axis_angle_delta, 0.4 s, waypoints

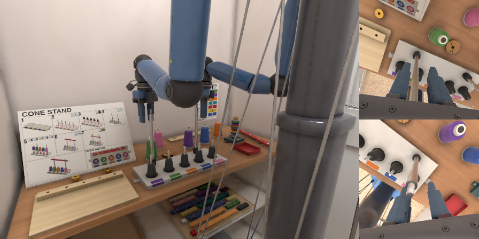R 366 -60 219, 0 0 -100, 74 -68 0, 32. L 419 206 222, 0 0 -100, 25 -97 0, 32. Base. Camera -324 498 424, 82 -51 -25, -52 -85 0

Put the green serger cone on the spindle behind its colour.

right position: 1.4 -5.8 -0.5; rotation: 0.01 0.00 1.00 36.6; gripper: 6.8
left position: 4.6 0.0 0.7; rotation: -0.01 0.03 1.00 37.6; gripper: 6.8
base: 0.0 0.0 0.0
